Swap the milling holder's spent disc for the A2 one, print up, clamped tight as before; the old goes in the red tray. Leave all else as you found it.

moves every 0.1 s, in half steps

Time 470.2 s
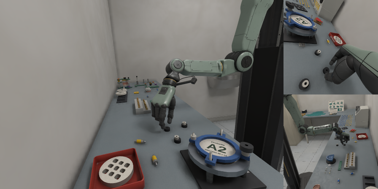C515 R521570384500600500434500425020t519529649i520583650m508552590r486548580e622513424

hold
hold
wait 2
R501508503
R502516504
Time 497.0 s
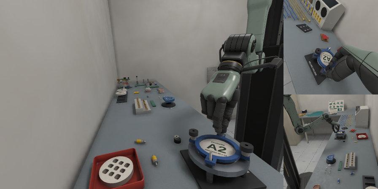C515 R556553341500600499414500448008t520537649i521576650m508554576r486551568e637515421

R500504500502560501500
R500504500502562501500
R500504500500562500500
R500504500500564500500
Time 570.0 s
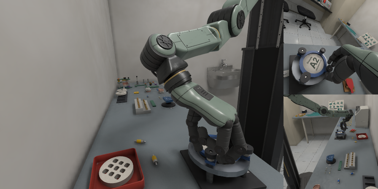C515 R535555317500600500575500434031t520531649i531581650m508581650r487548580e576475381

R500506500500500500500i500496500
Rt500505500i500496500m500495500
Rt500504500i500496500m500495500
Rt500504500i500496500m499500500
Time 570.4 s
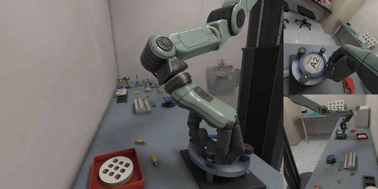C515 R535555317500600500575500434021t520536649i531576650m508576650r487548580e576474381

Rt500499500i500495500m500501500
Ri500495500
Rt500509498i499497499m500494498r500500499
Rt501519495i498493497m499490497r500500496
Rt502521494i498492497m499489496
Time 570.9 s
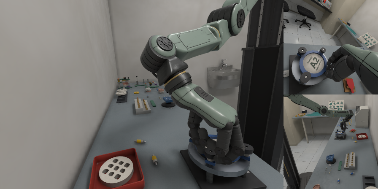C515 R535555317500600500575500434018t520538649i531574650m508576650r487548578e576474381

Ri499491497r500500496
Ri499490497r500500497
Rt501519494m500489496r500500497
R500500500t501520494r500500497
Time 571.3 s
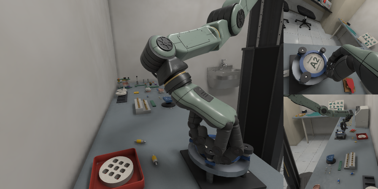C515 R535555317500600500575500434017t520539649i531573650m508575650r487548574e576474381

R500500500500502500500t501521493r500501497
R498500499500516500500
R498500499500530500500t501522492i498490496m499488495r500501497
R500500500499540502500t502524491i497488496m499487494r500501497
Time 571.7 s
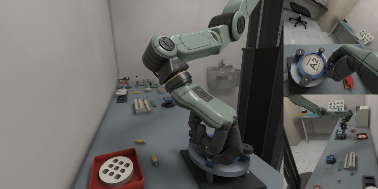C515 R535555317501600500567500426016t520539648i531573650m508575650r487549570e580480384

R500500500499548502500t502526490m499486494
R500500500500554500500r500501498
R500500500500560500500r500502499
R500500500500566500500i498487495
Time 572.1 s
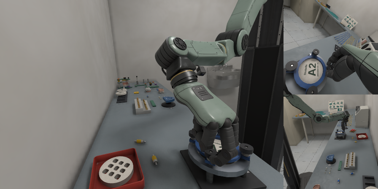C515 R536555317500600500531500405016t520539648i531573650m508575650r487551567e592494393

R500500500499570502500
R500500500499570502500
R500500500500568500500
R500500500500564500500
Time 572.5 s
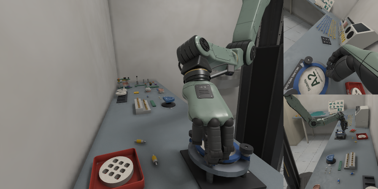C515 R536555317500600500478500402016t520539648i531573649m508575650r487552567e605504399

R500500500500562500500
R499500502500560500500
R500500500502558501500
R500500500502558501500
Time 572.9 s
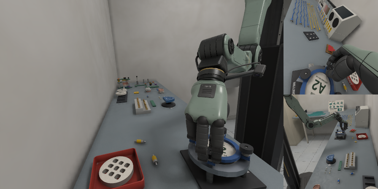C515 R536555317500600500437500423016t520539648i531573649m508575650r487552567e614507401

R499500502500558500500
R499500502500558500500
R499500502502558501500
R499500502502558501500
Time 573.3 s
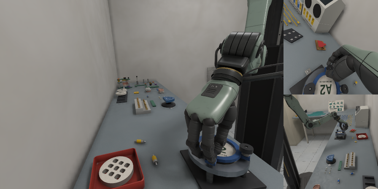C515 R536555316500600500409500458016t520539648i531573649m508575650r487552567e617508398

R499500502500560500500
R499500502500564500500
R499500502503568499500
R499500502503572499500t501526490i498488496
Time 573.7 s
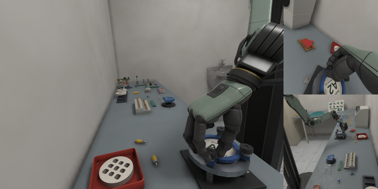C515 R536555316500600500400500506016t520539648i531573649m508575650r487552567e616504389

R499500502501574498500
R499500502500574500500
R499500502500568500500
R501498503501550498500
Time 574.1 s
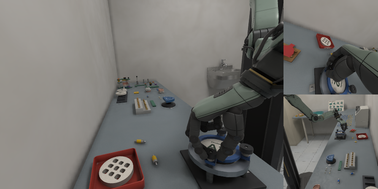C515 R536556316499600499418500557016t519539648i531572649m508575650r487552567e610494375

R501498503501526498500
hold
hold
R501498503500500500500
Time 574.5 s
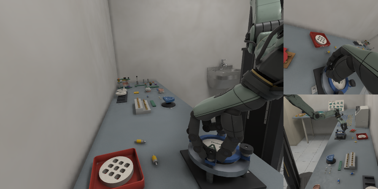C515 R536555316500600500425500567016t518539648i531572649m508575650r487552567e608491371

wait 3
Rt503524492i498491497m500487495
Rt501511497i499496499m500494498
Rt500499500i500501500m499500500
Rm499500500
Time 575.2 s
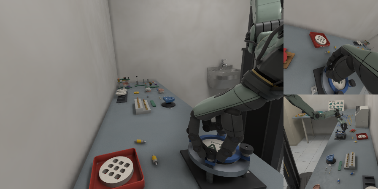C515 R535555316499600500426499567019t518537649i531573650m507576650r487552567e608491371

Ri500501500m500501500
Rt500500499
Rt499499500i500502500m500502500
Rt500495500i500506500m500505500r500499502
Rt500494500i499508500m500505500r500498506
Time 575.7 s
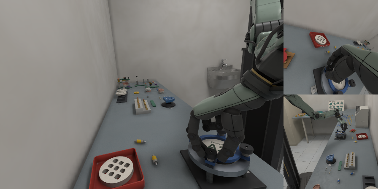C515 R536555316500600500425500567024t518534648i531576650m507579650r487552568e608491371

Ri500506500
Rt501498500i500502500r500499507
Rr500499506
Rr500499505
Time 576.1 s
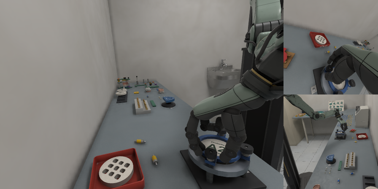C515 R536555316500600500425500567033t519530648i531582650m508582650r487549576e608491371

Rr500499503
hold
hold
R500484500r500500501
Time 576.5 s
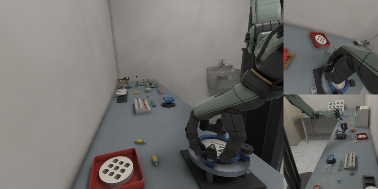C515 R536555316500600500425500567033t519530648i531582650m508582650r487549579e608491371

R502470501501496498500
R509474512501482498500
R518484524500468500500
R523488529500462500500
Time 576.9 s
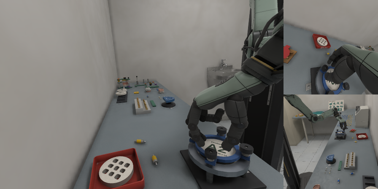C515 R538550319500600500415500553033t519530648i531582650m508582650r487549580e611497378

R523488529500460500500
R523494532500450500500
R527498534500440500500
R530500536500434500500
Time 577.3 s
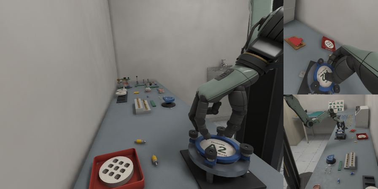C515 R544548326500600500401500514033t519530648i531582650m508582650r487549580e621507394

R531500538500434500500
R530502540500436500500
R528502536498436499500
R528506536498436499500
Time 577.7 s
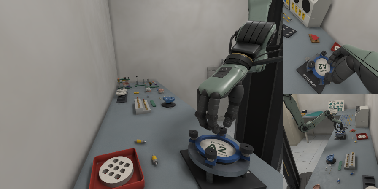C515 R551548335500600500407500464033t519530648i531582650m508582650r487549580e630513411

R531514538500438500500
R531520538501444498500
R520528525501464498500
R507534508t500501500m501498499
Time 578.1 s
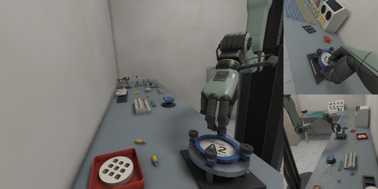C515 R556553341500600501424500435033t519530648i531581650m508582650r487549580e636515421

R500526500t500504500i500496500m501494499
Rm500495500
Rt500504500i500496500m500496500
Rt500504500i500496500m500496500
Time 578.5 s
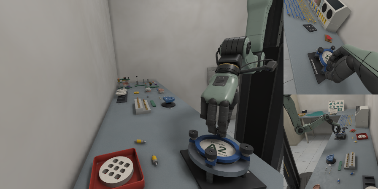C515 R556555341501600501424501435024t520534648i531577650m508577650r487549580e637515422

Ri500496500m500495500
Rt500503500i500499500m499500500
Rt500504500i499501500m500501499
Rt501507498i499496499m500495498r500500499
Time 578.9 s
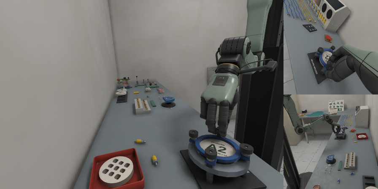C515 R556555341501600501424501435020t520537649i531577650m508576650r487549580e637515422

Rt501515496i498491498m500490497r500500496
hold
Rt501516495i499490497m499490496r500500496
Rr500500497
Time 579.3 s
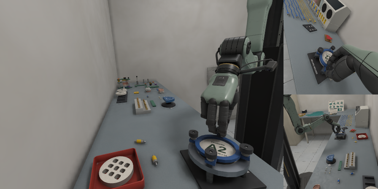C515 R556555341501600501424501435016t520538648i531575650m508573649r487549575e637515422

Rt501517494r500500497
Rm500492497r500500497
Rt501516495r500501497
hold
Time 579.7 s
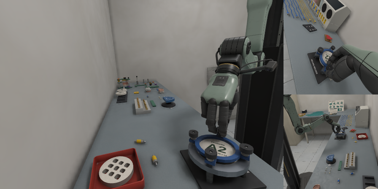C515 R556555341501600501424501436016t520539648i531575650m508573649r487549571e637515422

Rr500501497
hold
Rm500493497r500501497
hold
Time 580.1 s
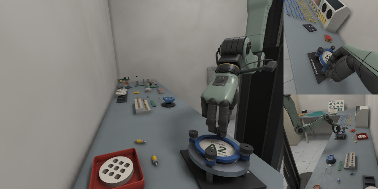C515 R556555341501600501424501436016t520539648i531575650m508573649r487550568e637515422

hold
R500500500500524500500
R500500500500550500500
R500498500500558500500t502518494i498490497m500492497r499501500
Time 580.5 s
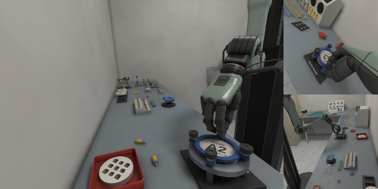C515 R556555341501600500410501456016t519539648i531574650m508573649r487551568e637515421

R500498500500558500500t502520493i497489496m500491496
R500500500502560501500t503524492i497487496m500489496
R500500500502564501500t503524491
R500498500500568500500
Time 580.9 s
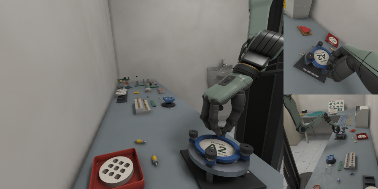C515 R556555341500600500400500503015t519539648i531574650m508573650r486552568e635514416

R498500499500574500500
R498500499503580499500
R498500499501578498500
R498500499501570498500
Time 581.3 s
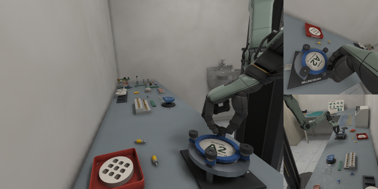C515 R556556340500600500415500552015t517539648i531573650m508573650r486552568e628511402

R498498499501544498500
R499498502t506525491
hold
R499498502500500500500
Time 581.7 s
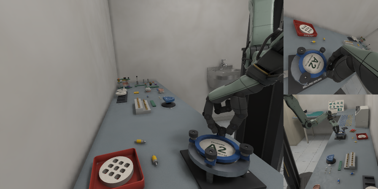C515 R556555340500600500426500568015t517538648i531573650m508573650r486552568e625509396

hold
Rt506521493i498490496m499491496
Rt502509498i499496499m500496499
Rt500499500i500501500m501500500
Rm500501500
Ri500501500
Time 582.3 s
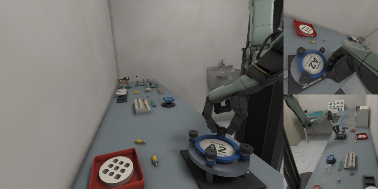C515 R556555341500600500426500568019t517536648i531575650m509574650r486552568e625509396

Rt500500499i500501500m500501500
Rt500499500i500502500m500503500
R500500500t501495500i500506500m500508500r500499502
Rt502493501i499506500m500509500r500499506
Rt502495501m500505500
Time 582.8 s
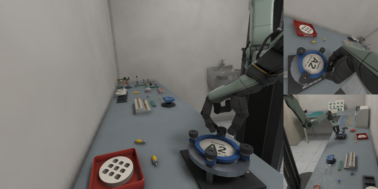C515 R556555340500600500426500568030t517531648i531580650m508581650r486551570e625509396

Rt502499500r501499507
Rt501501500r501499506
Rr501498505
Rr500499503
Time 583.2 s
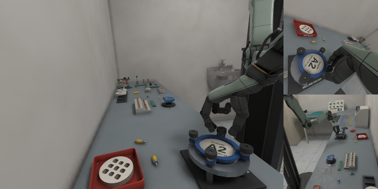C515 R556555340500600500426500568032t519530649i530582650m508582650r487549578e625509396

hold
R500498500
R500486500
R500472500500498500500
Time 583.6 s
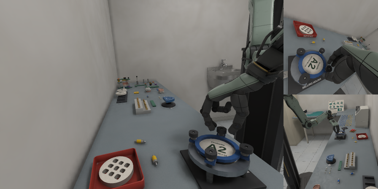C515 R556553340500600500426500568032t519530649i530582650m508582650r487549579e625509396

R501470494500470500500
R501478487500434500500
R502484485500418500500
R502490485500418500500
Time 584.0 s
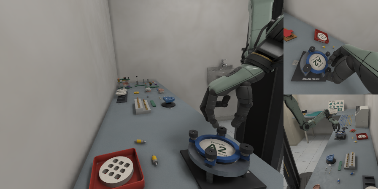C515 R556548338500600501403500525032t519530649i530582650m508582650r487549579e629512404

R501496482498420499500
R501500482498424499500
R502502485497428501500
R501502487497432501500
